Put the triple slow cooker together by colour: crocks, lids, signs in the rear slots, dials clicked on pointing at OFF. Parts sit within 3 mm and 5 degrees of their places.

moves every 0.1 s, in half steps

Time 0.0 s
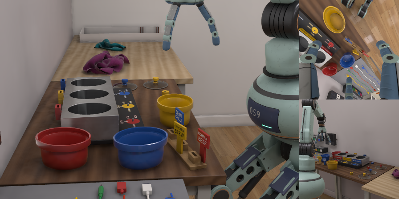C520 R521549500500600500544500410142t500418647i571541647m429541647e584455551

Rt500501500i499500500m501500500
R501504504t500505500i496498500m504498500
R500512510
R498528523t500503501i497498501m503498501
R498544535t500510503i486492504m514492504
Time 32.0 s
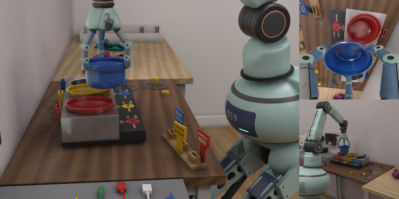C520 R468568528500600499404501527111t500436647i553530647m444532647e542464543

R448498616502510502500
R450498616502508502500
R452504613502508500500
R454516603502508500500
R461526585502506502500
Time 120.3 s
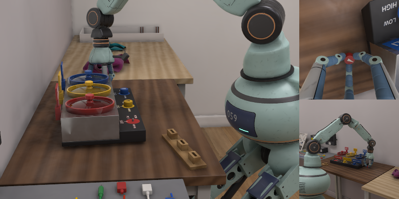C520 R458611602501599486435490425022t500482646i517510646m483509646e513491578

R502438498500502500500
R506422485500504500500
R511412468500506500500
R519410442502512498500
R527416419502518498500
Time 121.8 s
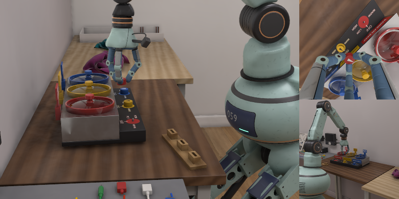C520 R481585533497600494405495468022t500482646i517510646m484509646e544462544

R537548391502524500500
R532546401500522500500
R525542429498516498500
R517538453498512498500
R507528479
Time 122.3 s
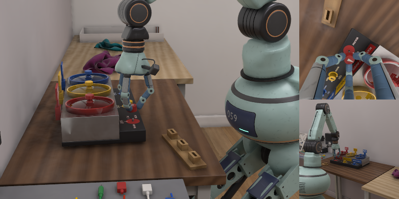C520 R488597510497600496401496485022t500482646i517510646m484509646e540467535

R501516494
R500508500500500500500
hold
hold
hold
R500500502500500502500
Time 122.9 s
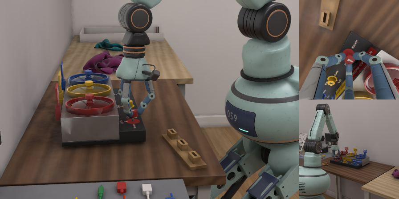C520 R488599509497600496401496486022t500482646i517510646m484509646e539468534

R500504502499502506500
R500506502
R500506502500502502500
R500508500
R500510500
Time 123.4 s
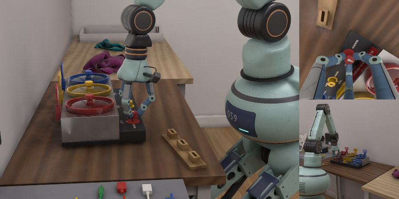C520 R488601509494600496401493487022t500482646i517510646m484509646e539468533

R500510500
R500510500
R500508500
hold
R500502500
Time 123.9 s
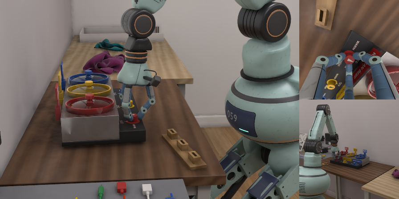C520 R489603509494600496401493487022t500482646i517509646m484509646e538469533

hold
hold
R500498500t500506498i492496497m508495496
Rt500501500i499500500m501500500
R500498500t500498500i502501500m498501500
Rt500496500i503502500m497502500
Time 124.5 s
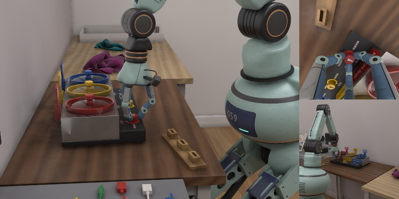C520 R489603509494600496401493487026t500480647i519511646m482510647e538469533

Rt500497499
hold
R500494498502500498500t500499500m498501500
R498486498505500493500t500499500
R498482498507500493500
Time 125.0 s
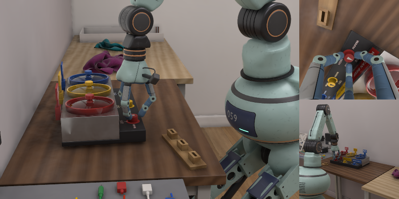C520 R488601509497600498401496487031t500477646i520512646m479512647e538469533

R500484498507500493500t500499500
R500490498i501501500
hold
hold
hold
R500500502500500498500t500504500i496498500m505498500
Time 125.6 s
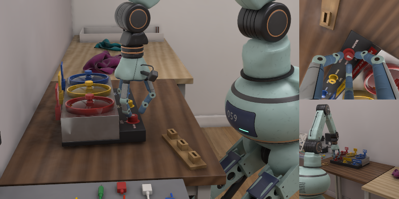C520 R488599509499600500401499487033t500476646i521512646m479512647e538469533

hold
Rm505497500
Rt500504500i496497500m505497500
Rt500504500i496497500m504497500
Rt500504500i496497500m505497500
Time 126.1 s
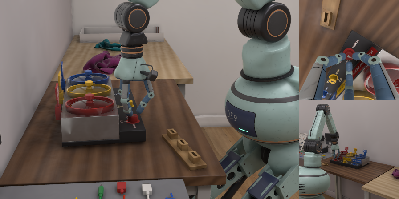C520 R488599509500600500401500487018t500483646i515509647m486508647e538469533

Rt500504501i496498500m505497500
Rt500504501i496498500m505497500
Rt500504500i496498500m505497500
Rt500506500i496498500m505497500
Rt500506500i495497500m505497500
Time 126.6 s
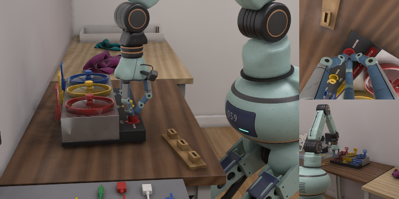C520 R488599509500600500401500487005t500489647i510506647m493504647e538469533

Rt500505500i495497500
R500502500t500506500i495497500
R500506500t500502499i498499499m503498498
R500512500t500506497i494497497m507496496
R500516500t500506497i494496496
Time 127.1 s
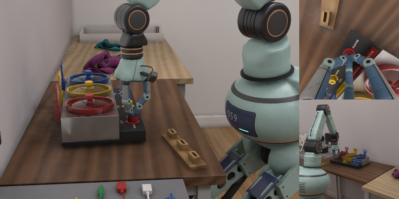C520 R488600509500600500401500487000t500492647i507504647m494504647e537469532

R502520500t500513493i485491490m516491490
R502526500t500520488i476487482m525486481
R502528498t500523485i473485478m528484477
R500532498t500522486i474485479
hold
R500528498m527484479
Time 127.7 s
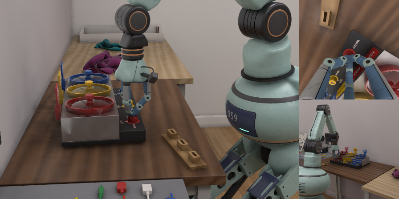C520 R488600510500600500401500487000t500494646i506503646m495503646e537470532

R500518498
R500504498
R500492498
R500482498m527484478
R500482500
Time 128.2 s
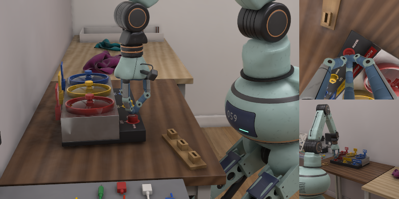C520 R488598509500600500401500487000t500494646i506503646m496503647e538469533

hold
hold
hold
R504492501t500517489i478488483m523486481
R510480500t500500496i495497494m505497493
R518462501t500483500i516509500m483509500
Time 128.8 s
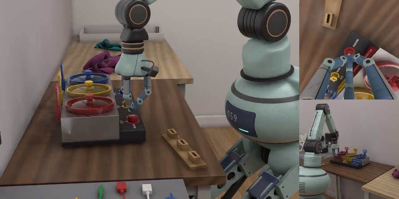C520 R489595509500600500401500487000t500493646i506503646m495503646e541467534

R525448504t500477500i524514500m478513500
R531432505t500481501i522513502m477514502
R537422506t500485501m485509501
R535426506
R529438505
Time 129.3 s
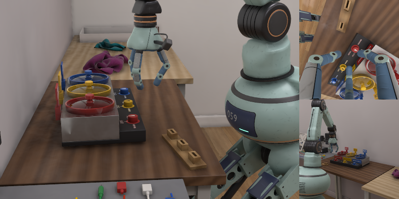C520 R498577511499600500401499487050t500468646i529516646m472517647e556458541

R519458503t500499500i500501500m500499500
R512474502m500499500
hold
R500498500
hold
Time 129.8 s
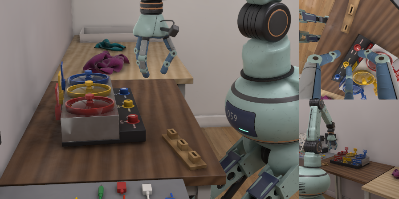C520 R501571511500600500401500487051t500467646i529517646m471516647e562456544

hold
hold
hold
hold
hold
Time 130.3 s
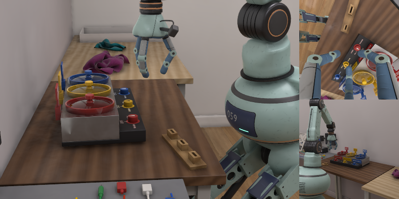C520 R501571511500600500401500487051t500467646i529517646m471516647e561456544

hold
hold
hold
hold
hold
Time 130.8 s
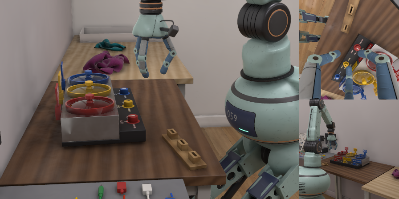C520 R501571511500600500401500487051t500467646i529517646m471516647e561456544

done
